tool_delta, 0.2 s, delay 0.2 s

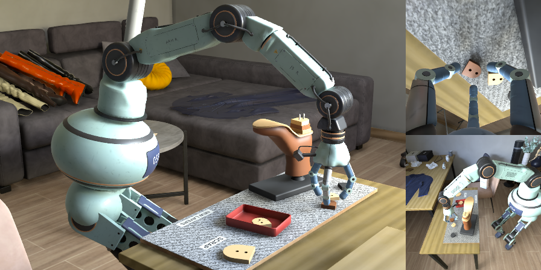R 325 592 1441, -1 100 0, 38 0 92, 56, tips 0 -36 146, 32 19 146, -30 18 146. Base. Camera 636, 0 28 96, 100 1 0

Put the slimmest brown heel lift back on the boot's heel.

R500500517500500500488t500505500i496497500m505497500
